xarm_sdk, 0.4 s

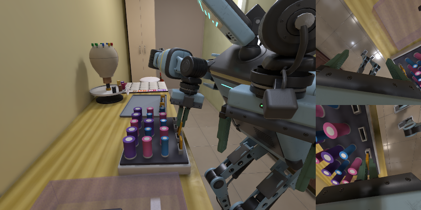R 404 6 122, 21 5 -98, -95 26 -19, 7. L 404 331 219, 0 0 -100, 47 -88 0, 110. Base. Camera 619 498 414, -23 -90 -38, -97 26 -2
right.set_servo_cartesian([404.0, 5.7, 121.8, -168.8, 5.8, -104.3])
right.set_gripper_position(51)
left.set_servo_cartesian([403.8, 331.0, 219.4, 180.0, -0.3, 28.3])
left.set_gripper_position(850)
base.move(0.0, 0.0, 0.0)

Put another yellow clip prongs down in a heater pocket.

right.set_servo_cartesian([403.9, 5.9, 114.3, -168.0, 5.6, -104.3])
right.set_gripper_position(0)
base.move(0.1, 0.1, 0.0)
